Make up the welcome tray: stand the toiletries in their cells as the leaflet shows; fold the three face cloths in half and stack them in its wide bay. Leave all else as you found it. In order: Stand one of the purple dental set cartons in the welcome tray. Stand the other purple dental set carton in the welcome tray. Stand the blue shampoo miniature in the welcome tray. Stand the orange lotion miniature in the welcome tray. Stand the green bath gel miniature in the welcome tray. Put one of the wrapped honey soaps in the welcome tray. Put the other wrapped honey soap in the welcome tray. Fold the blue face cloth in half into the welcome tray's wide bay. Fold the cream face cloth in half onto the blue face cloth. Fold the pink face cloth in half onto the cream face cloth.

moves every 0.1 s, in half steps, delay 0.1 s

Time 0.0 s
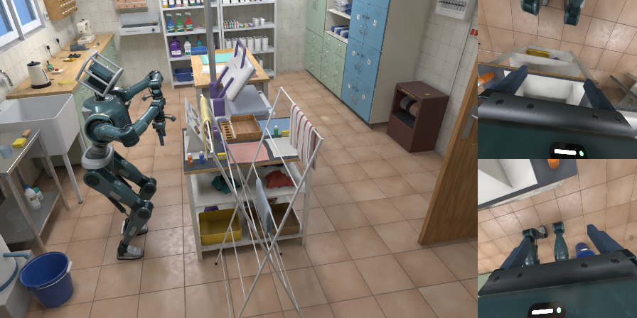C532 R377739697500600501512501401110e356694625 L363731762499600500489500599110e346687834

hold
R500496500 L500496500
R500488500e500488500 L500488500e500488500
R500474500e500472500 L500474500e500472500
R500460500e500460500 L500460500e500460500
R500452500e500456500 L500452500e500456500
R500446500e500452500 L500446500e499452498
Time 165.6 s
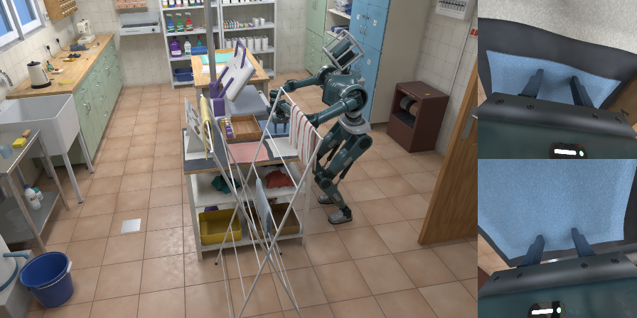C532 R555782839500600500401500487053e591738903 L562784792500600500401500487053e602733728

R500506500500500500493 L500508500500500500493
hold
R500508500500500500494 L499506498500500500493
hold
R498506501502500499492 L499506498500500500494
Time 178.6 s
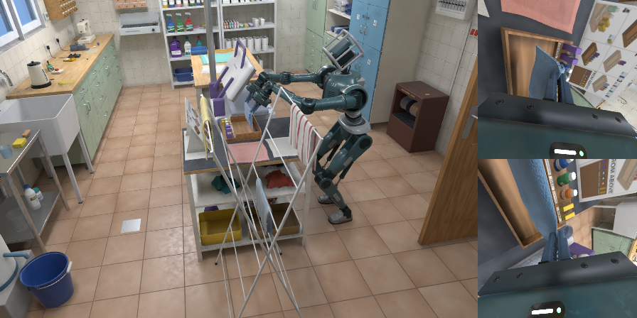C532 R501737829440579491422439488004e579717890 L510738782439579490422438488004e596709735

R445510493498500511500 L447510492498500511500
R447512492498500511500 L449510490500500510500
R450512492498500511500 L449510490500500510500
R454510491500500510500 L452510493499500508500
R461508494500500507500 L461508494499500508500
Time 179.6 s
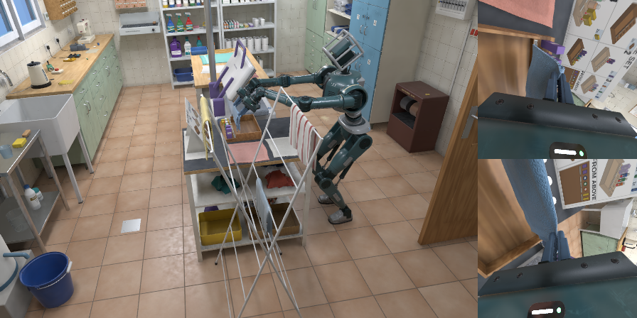C532 R481741826430571489430430489004e577718878 L490742779430571489430429489004e594711748

hold
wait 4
R500504500 L500504500
R500508500 L497508500
R498514501 L497514500
R497516500 L497518500
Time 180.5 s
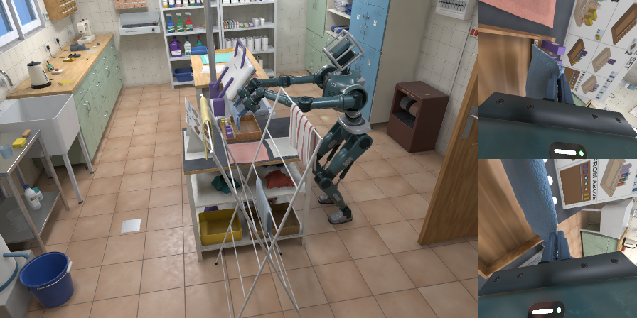C532 R481742826430571489430430489004e577719878 L490743779430571489430429489004e594711748

R497522500 L497522500
R497524500 L496526501
R497528500 L496526501
R497528500500498503500 L496526501500498500500
R497526500 L497526500
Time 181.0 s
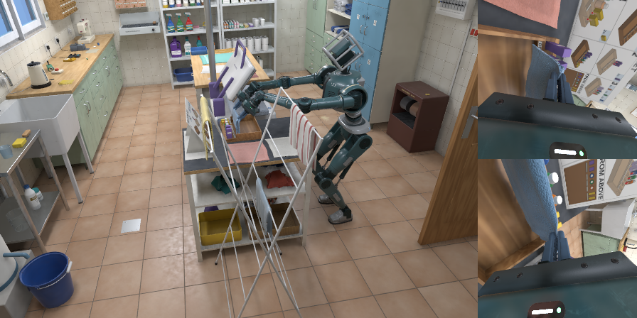C532 R481748826430571489430430489004e577721878 L489749779430571489430429489004e594714749

R498524501 L500528500
R503526500 L503526500
R507526500 L506524501
R511522502 L508522501
R514522502500500500500 L513522501
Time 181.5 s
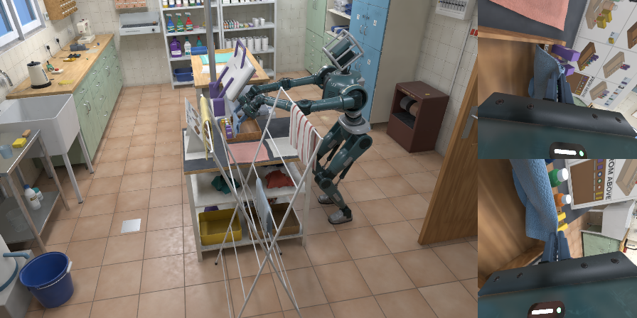C532 R481754826430570488431429489004e578725879 L490756779430571489430429489004e594717750

R517522503 L516522501500500500500e502506479
R518520504500500497500 L520520503
R520518503 L520518503500500497500
R521516502 L522518504
R521516505499500498500 L521518502500500497500
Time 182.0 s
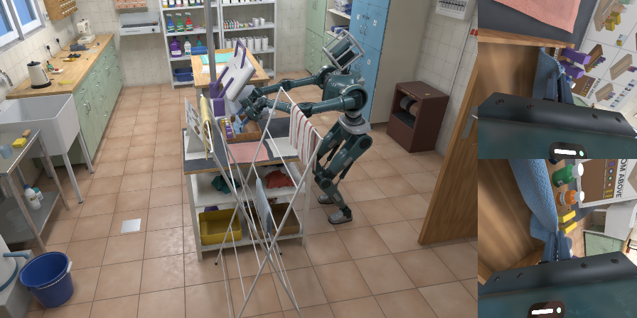C532 R486760826431571489430430489004e579728882 L494762780431572489429430488004e595720745

R521518505500500497500 L521518502
R521518502 L520516503499500498500
R520516503502500499500 L520516503500500497500
R521516505500500497500e505502516 L521518505500500497500
R522518504 L522520504500500497500
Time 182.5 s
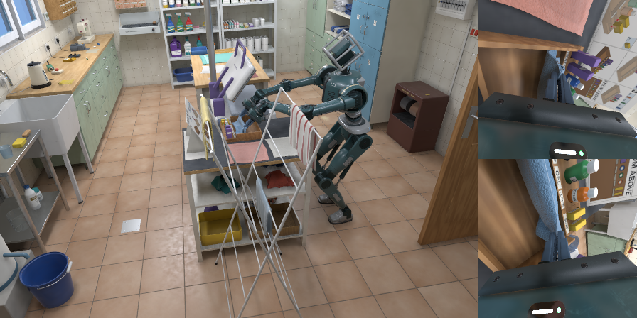C532 R491764827432573489428431488004e581731886 L500766781433573489428432488004e596722740

R520518503500500497500 L521520502500500497500
R520520503501500494500 L520518503500500497500
R520520503 L520520503499500496500
R520520503500500497500 L520520503499500496500
R517516503500500497500 L517516503502500496500
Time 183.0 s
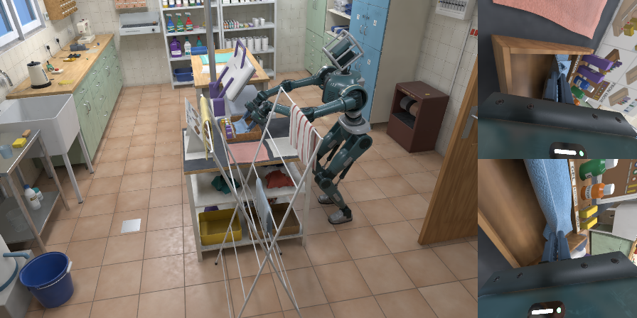C532 R497769828435575489426434488004e582733890 L505771782435575489426434488004e597725737

R514514502500500497500 L514514502
R511510502500500497500 L511510502500500497500
R508508501 L508508501
R506504501
hold
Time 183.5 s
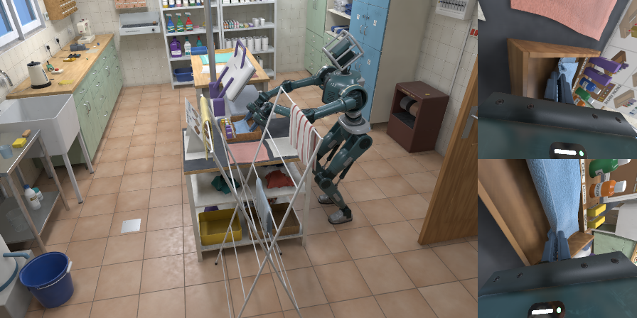C532 R500772829436576489425435488004e584734891 L509774782437577490424436488004e598727736

hold
hold
R497500500500500500520 L498500501500500500520
R496498501 L497498500
R496496501 L497498500
R497496500 L497496500
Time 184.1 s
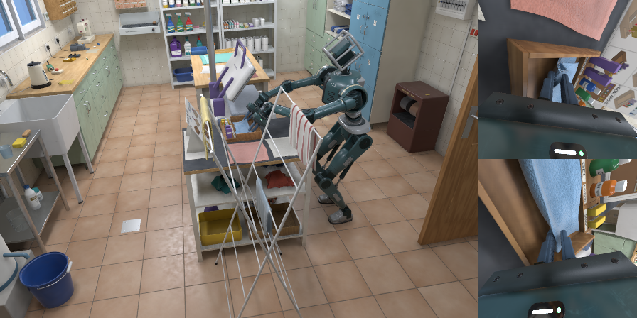C532 R499772829436576490425435488019e584734891 L508774782437577490424436488019e598727736

hold
L498498501
hold
hold
R503496500 L503496500
R507490500500500500503 L508490501500500500503
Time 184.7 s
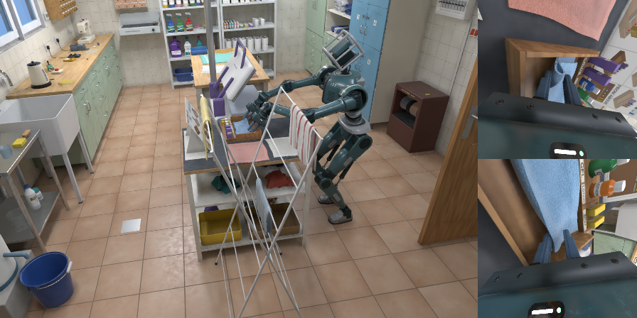C532 R499772829436576490425435488024e584734891 L508774782437577490424436488024e598727736

R511482502 L513484501
R517478503500500497504 L516478501500500500504
R520472503 L520472503
R520468503 L522468504502500499500
R518466501500502497500 L521466505502500496500
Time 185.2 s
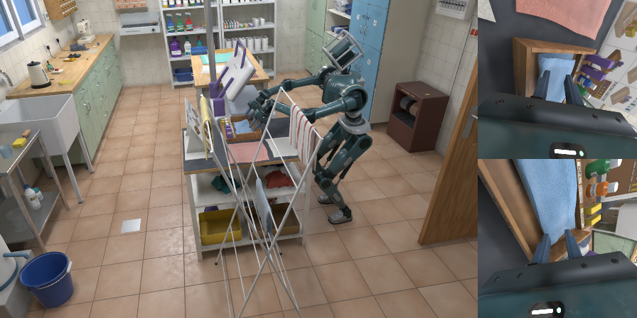C532 R503766829437577490424436488029e584732893 L512768783437577490424436488029e598725733

R518464501501502494504 L518464501501500494503
R517464503501500494500 L517464503501500494500
R515464504501500494500 L517464503501500494500
R514468502501500494500 L515468504501500494500
R513472501501500494500 L514472502e498480497
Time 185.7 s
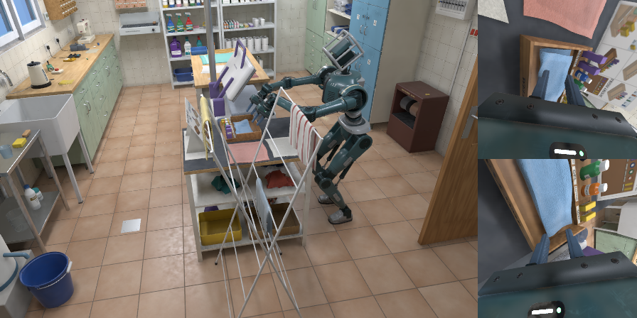C532 R508757830440580490421439488033e583729895 L517759783440580491422439487032e598721731

R508480501 L510480500500500497500e498482497
R507486502500500497500 L507486502500500497503
R503492500 L503492500
hold
hold
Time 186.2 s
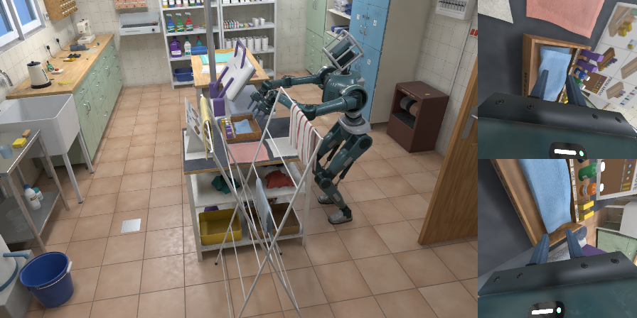C532 R510753830442581491420442487033e583726895 L518754784442581491420441487035e598717730

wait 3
R510498493500500497503e500490503 L510500493500500497500
R521496487501500494504e496490495 L519498486500500493503
R534492478501500492500 L532494476500500490500
R542494469501500487503 L542492469503500488504
R553492461503500483500 L553490461504500485500
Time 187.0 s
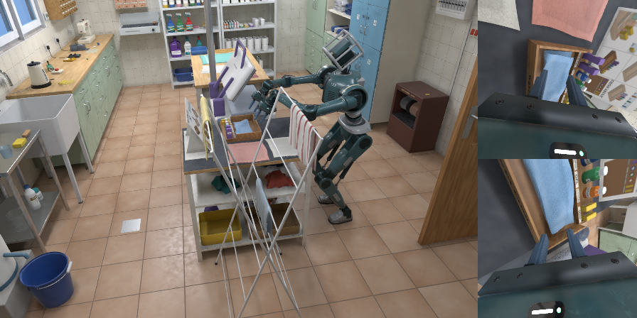C532 R514752828445583491418445487037e582725894 L522754781445583491418444487038e599717727

R561488455504500482503 L561490455503500480503
R566486452503500480500 L565488453502500479500
R565488453501500482500 L565490450502500479503
R562492452503500480500 L562494450503500480500
R558496448503500480504 L558496448503500480500
